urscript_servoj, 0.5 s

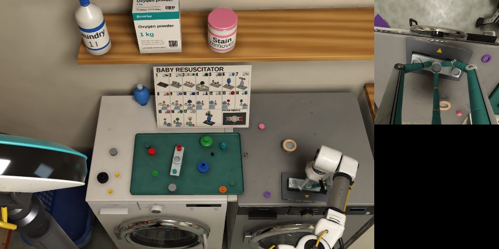R joints 77 84 -83 61 -86 76 89, 478 -701 52, 12 -2 -99, 39 92 3, 29, tips 0 -21 199, 17 10 199, -19 10 199. Torso joints 362. Base. Camera -200 -289 1564, 54 5 -84, 3 -100 -4
servoj([1.3490, 1.4606, -1.4422, 1.0594, -1.5077, 1.3270, 1.5615])
rq_move(213)
set_thumb([0.000, -0.021, 0.199])
set_index([0.017, 0.010, 0.199])
set_middle([-0.019, 0.010, 0.199])
set_torso([0.362])
set_base([0.000, 0.000, 0.0000])

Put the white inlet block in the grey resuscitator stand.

servoj([1.3864, 1.3549, -1.4430, 0.9094, -1.5629, 1.4689, 1.5229])
rq_move(235)
set_thumb([0.000, -0.001, 0.194])
set_index([-0.008, -0.004, 0.188])
set_middle([0.007, -0.006, 0.187])
set_base([0.000, 0.000, -0.0004])
